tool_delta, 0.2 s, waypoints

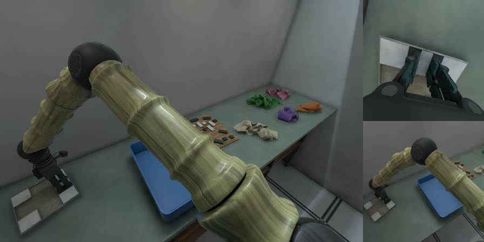R -562 666 414, -1 100 0, 76 1 -65, 25. Base. Camera 706, 0 60 80, 100 0 0

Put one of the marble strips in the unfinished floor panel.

R499500500500500500515
